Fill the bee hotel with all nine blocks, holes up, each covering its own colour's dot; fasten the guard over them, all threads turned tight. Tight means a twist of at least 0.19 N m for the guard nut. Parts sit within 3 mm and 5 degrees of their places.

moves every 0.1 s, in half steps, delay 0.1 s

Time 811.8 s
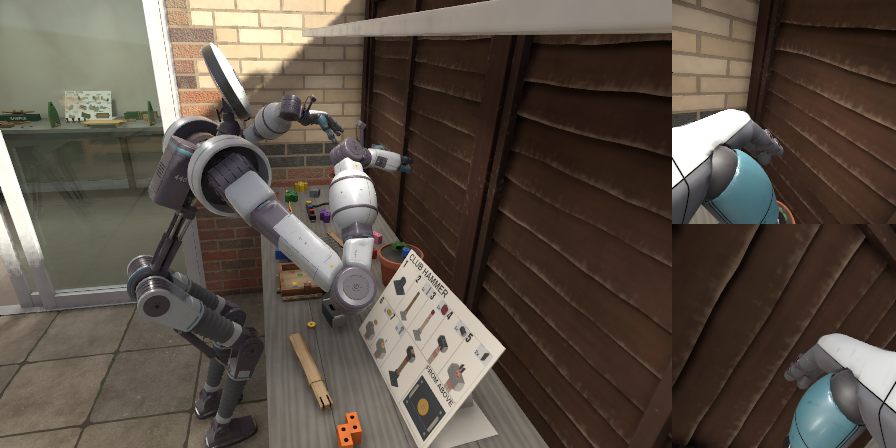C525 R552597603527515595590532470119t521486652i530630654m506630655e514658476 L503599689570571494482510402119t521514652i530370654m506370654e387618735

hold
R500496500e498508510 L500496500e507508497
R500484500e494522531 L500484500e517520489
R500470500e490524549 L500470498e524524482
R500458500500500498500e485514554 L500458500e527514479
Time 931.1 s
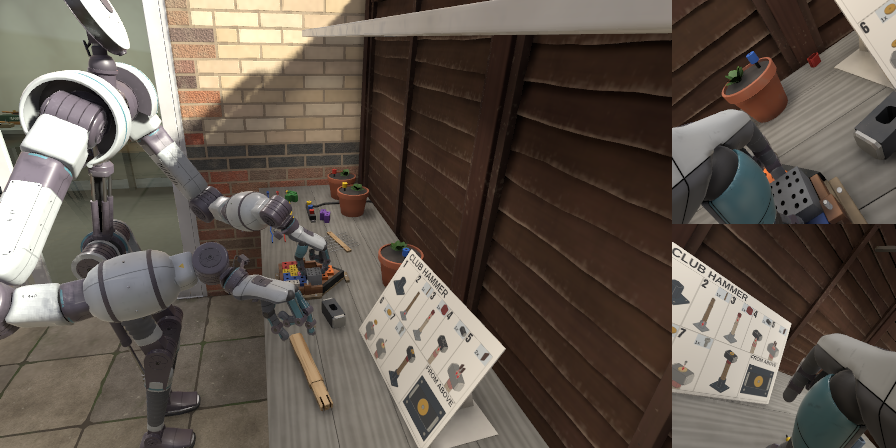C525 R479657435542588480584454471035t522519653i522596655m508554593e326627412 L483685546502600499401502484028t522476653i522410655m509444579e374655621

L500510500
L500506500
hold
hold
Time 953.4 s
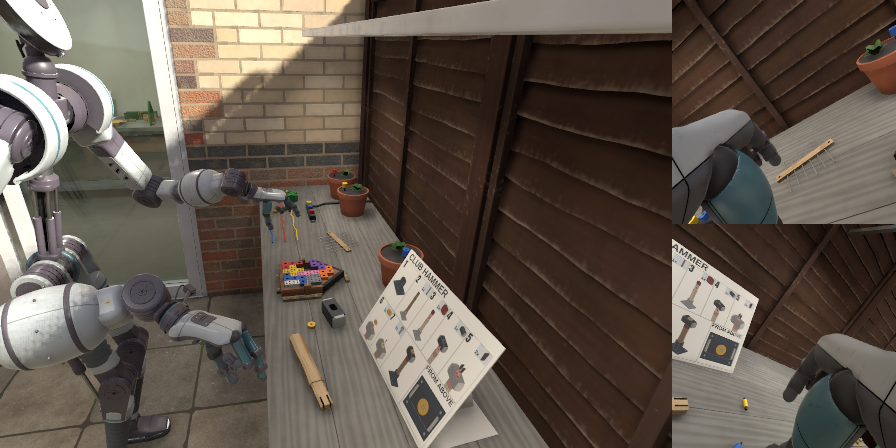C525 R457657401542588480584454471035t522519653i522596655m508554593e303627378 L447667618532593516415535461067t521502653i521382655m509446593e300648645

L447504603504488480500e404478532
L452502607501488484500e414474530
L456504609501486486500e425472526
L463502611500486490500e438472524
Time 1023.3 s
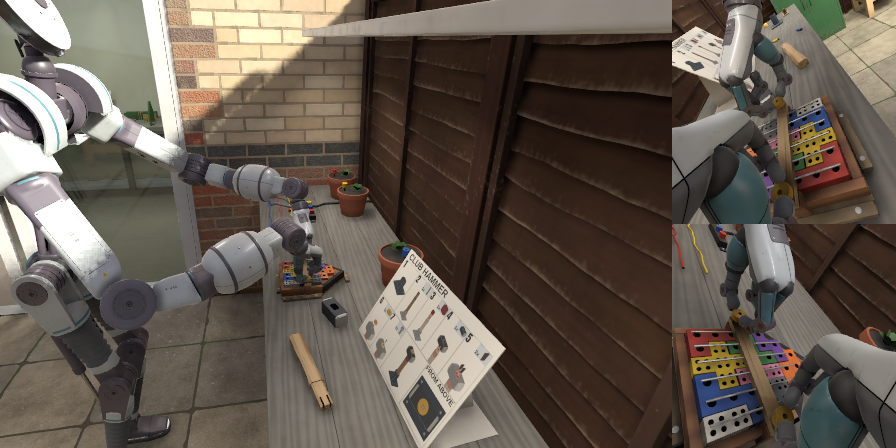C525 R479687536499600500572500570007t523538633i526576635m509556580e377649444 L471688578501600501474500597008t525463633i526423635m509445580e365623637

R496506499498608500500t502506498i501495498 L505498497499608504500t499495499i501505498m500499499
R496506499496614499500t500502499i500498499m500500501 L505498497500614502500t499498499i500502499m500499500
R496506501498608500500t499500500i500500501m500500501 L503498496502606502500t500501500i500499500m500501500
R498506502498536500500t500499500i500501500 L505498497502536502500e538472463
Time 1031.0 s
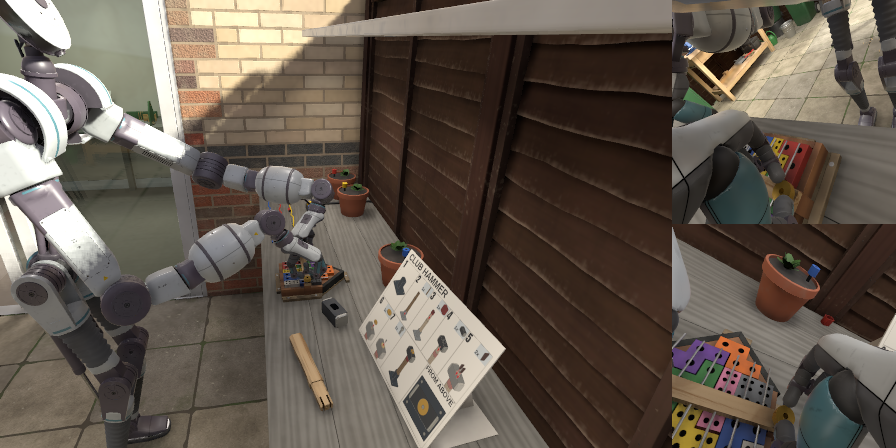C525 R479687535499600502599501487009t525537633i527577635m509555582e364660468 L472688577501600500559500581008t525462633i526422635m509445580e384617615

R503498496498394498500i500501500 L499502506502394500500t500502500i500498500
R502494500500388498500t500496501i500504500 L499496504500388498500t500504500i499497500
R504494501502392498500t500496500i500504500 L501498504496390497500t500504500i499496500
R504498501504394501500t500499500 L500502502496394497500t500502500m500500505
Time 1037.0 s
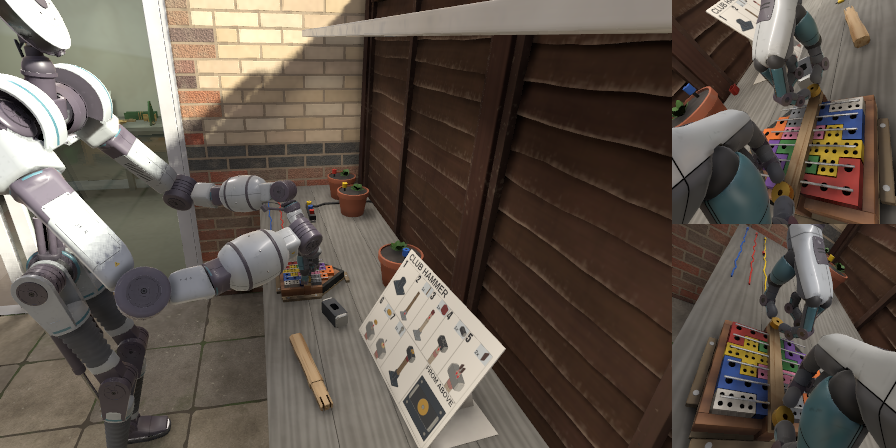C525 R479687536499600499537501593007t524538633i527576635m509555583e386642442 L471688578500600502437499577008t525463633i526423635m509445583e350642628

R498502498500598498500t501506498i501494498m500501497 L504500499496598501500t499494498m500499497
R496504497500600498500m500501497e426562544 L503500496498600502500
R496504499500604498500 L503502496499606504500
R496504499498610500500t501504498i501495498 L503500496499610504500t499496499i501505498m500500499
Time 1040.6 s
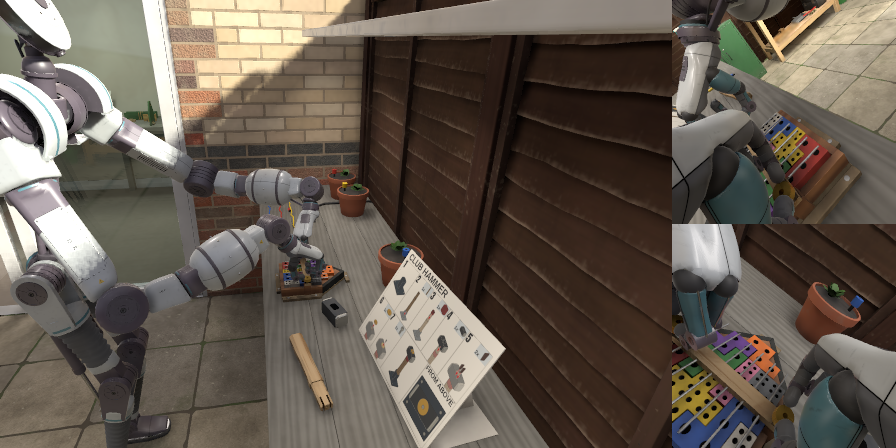C525 R479687535499600501598501519007t525538633i526577635m509555580e368657458 L471688578501600500531499595008t525462632i526423635m509444579e376625619

R496504501498592500500 L500500498499594504500
R496504501496550499500 L502498498500550502500
hold
hold
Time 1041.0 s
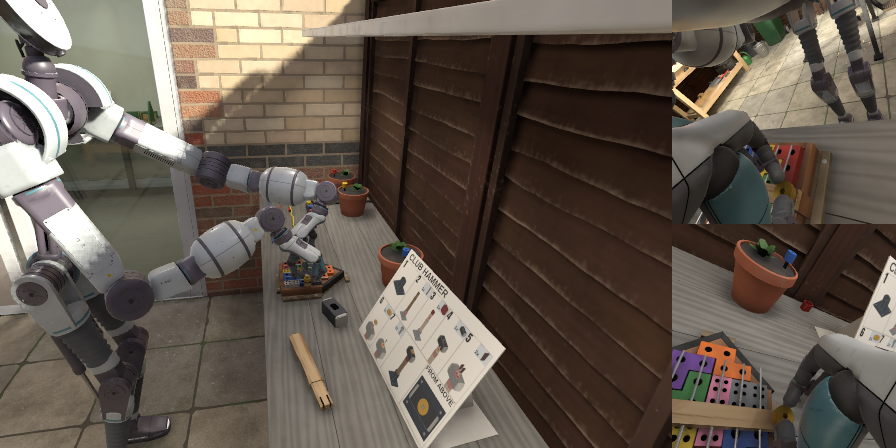C525 R479687535500600501597500477007t524538633i526577635m509555579e364660472 L471688577501600499567500574008t525462632i526423635m509444579e386616611

hold
Rt500503499i501496499e504498493 L502500500t500498499i501504498
R500506500500492500500t500500501i500499500e509496477 L502502500502494500500t500500499i500501500e500496508
R502506500500454500500t500499500i500501500e516490432 L502502500500456500500t500501500i500499500e470520537
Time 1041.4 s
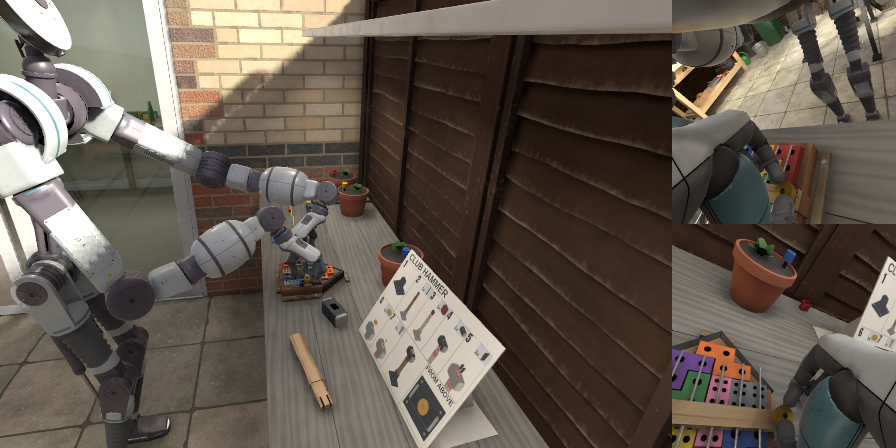C525 R479687535500600500598500478007t524538633i526577635m509555579e365660471 L471688577500600500566500575008t525462632i526423635m509444579e386616611

R504504503500412500500t500499500 L504502503500412500500
R504502501500390500500t500498500i500501500 L501502504498390500500t500501500i500498500
R504498501502388500500i500501500 L502500502498386498500t500502500
R504496499504392501500t500495501i500504500 L501500504498392498500t500504500i499496500
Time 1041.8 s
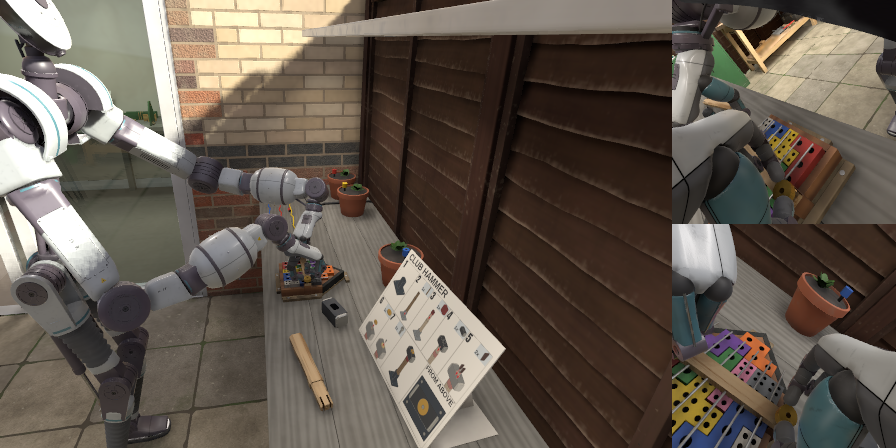C525 R479688536500600498590501544010t525536633i526579636m509555579e372653449 L472688578499600502504498600010t525464632i526421635m509444579e370628624

R504496501504396501500t500496500i499504500 L500500502496398497500t500503500
R504498503504400501500t500498500m500499503 L498500500497400495500i499497500m500501503
R504498503504402501500m500500507 L498502502499400496500t500500501i500499500m500501508e408566500
R502498502504402503500t500501500m500499509 L498502502499402496500m500502509
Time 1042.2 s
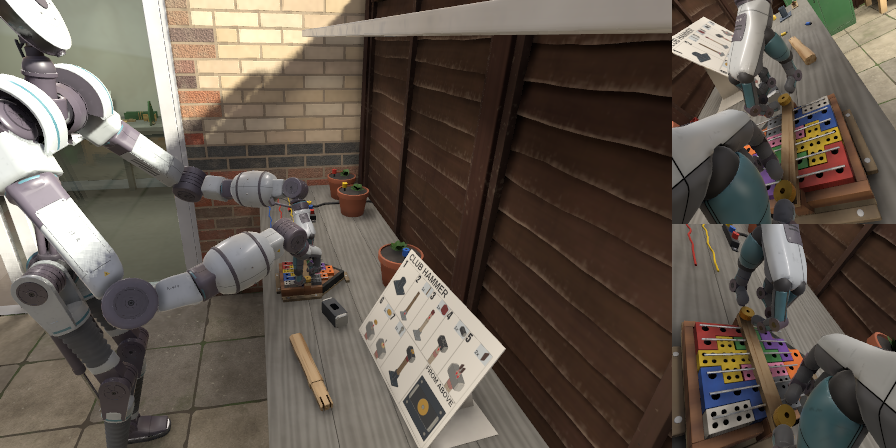C525 R479688536501600498539501592015t524533634i526583636m509555583e386641439 L472688579499600501438498578014t525466632i526417635m509445583e351640629

R502498502504402503500m500500508 L498502500499402496500t499500501m500500509
R501498504502400502500i500499500m499500507 L498500500499402496500i500501500m500500507e442560445
R501498506502396502500t500504500i501495500 L496500497500398498500t500496500i501504500
R498498508500392502500t500505500i501495500m500500502 L496500497502392498500t500495500i501505500
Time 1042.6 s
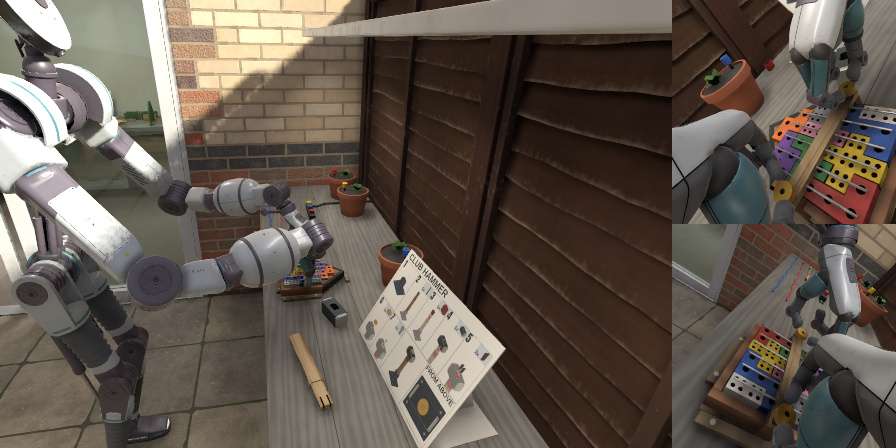C525 R479688536501600500470500596013t524534634i526581636m508554593e401630448 L471688579499600499402499521013t524466633i526419635m509446593e340652619

R496498507500388502500i501494500 L496500497502386498500i501505500
R497498505498384500500i500499500 L496500497503384496500t500501500i500500499
R499498504498438502500t500499499i500498499m500500499 L499500496504440499500t501500499i500501499m500500498
R502498502497526504500t500501498i501496498m500500497 L501500496504528499500t501499499i500502499m500500496
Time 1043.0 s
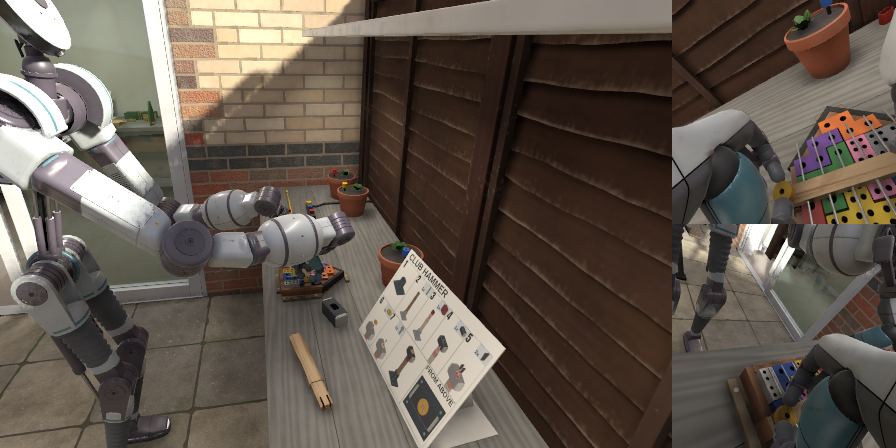C525 R479688537501600501417500556009t525537634i526577636m509554593e413618466 L471688578500600498411499455009t524464633i527422635m509446593e338660596

R503502496497592504500i501497498m500499496 L502502502504590501500t500497499i500504499
R503498496500612500500t500503499i500496499m500500496 L502500502502610500500t500497499m500500496
R503498496502612500500m500500496 L504498501500612500500t500497499m500500496
R503500495502606498500m500500497 L504500501498608502500
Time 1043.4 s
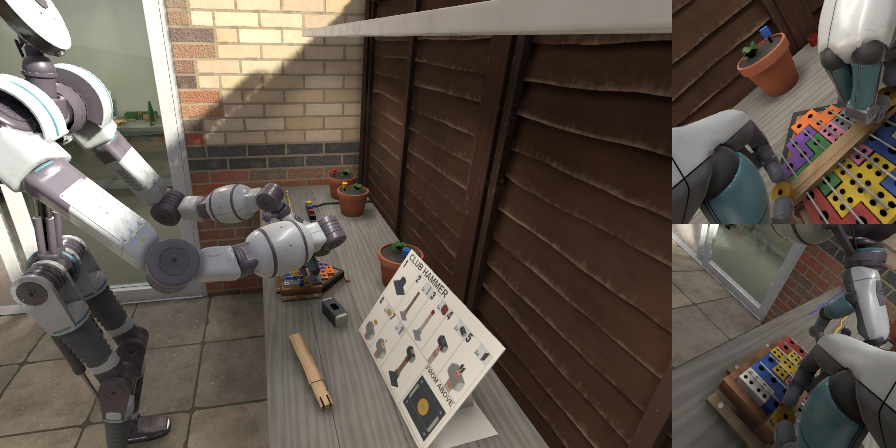C525 R479688536500600499472501596008t524537633i527576635m509554588e401630449 L471688579500600502402499522008t525463633i526423635m509446587e340652618

R503502496502602498500m500500497e413570444 L504502501496604501500t500497499i501503499m500500497
R501502494502600498500t501504499m500501497e410574470 L502502500495600503500i501504499
R499504494502600498500t501505498i501495498m500501497 L502502500495600503500t499496499m500499498
R499502496500598498500i501494498m500501497 L504500499495600503500
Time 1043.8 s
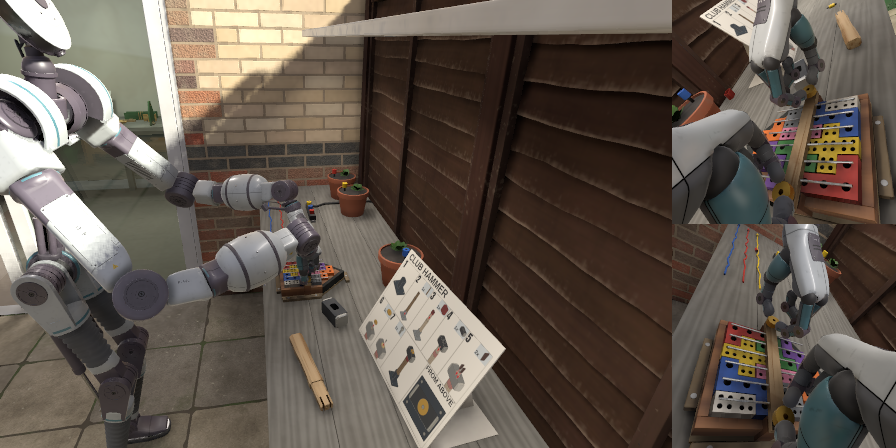C525 R479688536499600499542501591007t524538633i526577635m509555584e385643442 L472688578500600502441499580008t525462632i527423635m509445584e351640630

R499504496500598498500i501493497m500500497e425560526 L502502498498598502500i500505498m500500498
R498504498500600498500t500505498m500500497 L501502496498600502500
R496504497500606498500 L501502496499606504500t500496499i501506498m500500498
R496504499498612500500t500503499i501495499 L501500496499612504500t500498500i500504499
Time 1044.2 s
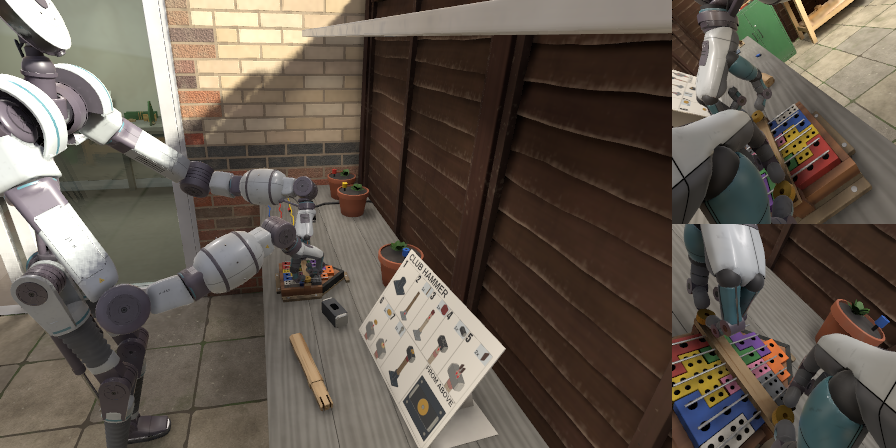C525 R479688535499600501591500542008t524538633i526576635m509555580e371654451 L472688578501600500507500600007t524462632i526423635m509445582e370627625

R496504499498616500500t500501500i500499500m500500501 L499500496502616502500t500499500i500501500m500500501
R496504501496584499500t501499500i500501500 L500500498502584502500t500501500i500499500
R498504502496500499500t501499500 L502500500502500502500
R502502500496424497500t501498500i500501500 L502502502502424502500t500502500i500499500
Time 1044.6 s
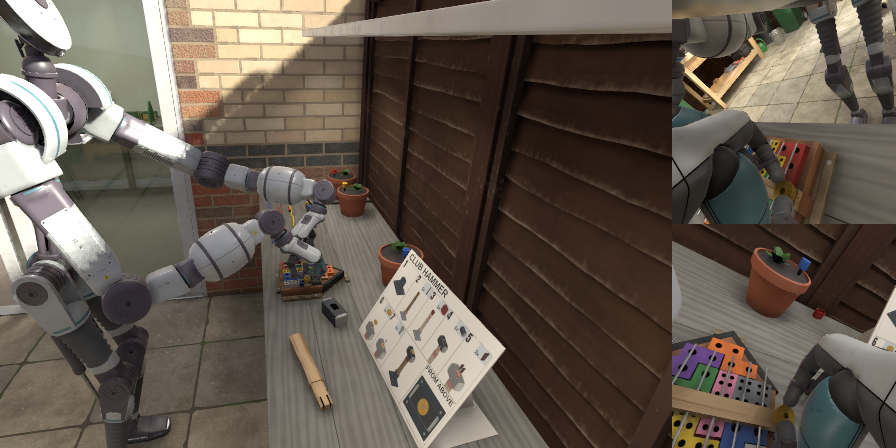C525 R479688536499600501600501494009t525537632i526578635m509555581e364660467 L472688577501600500553500585008t524462632i526422635m509445583e383618616

R502498498498390498500t500498500i500501500e550462371 L499502504500390502500t500502500i500499500
R502494500500386498500t500496501i500504500 L500498502498388498500t500504500i499497500
R504494501502392500500t500497500 L502498502498392498500t500503500
R504496503504396501500t500499500 L500500502498396498500t500501500i499497500m500500502
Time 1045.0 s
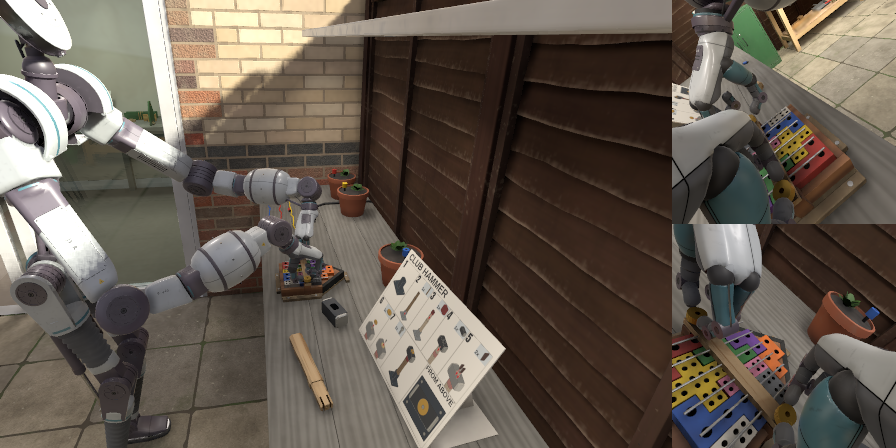C525 R479688535500600498576501565015t525533633i526581635m509555581e376650445 L472688578499600502480498598013t524466632i526419635m509445583e363632628

R504496503504398501500i499502500m500499505 L500500500496398497500i500499500m500500505e402570503
R504498503504400501500i499501500m500500507e572442496 L498502500497400495500t500500501i500499500m500500507e405578475
R504498503502400502500m500500508 L496500499499400496500m500500506
R501500504502398502500t499500500m500500506 L496500499501398496500m500500504e431564449
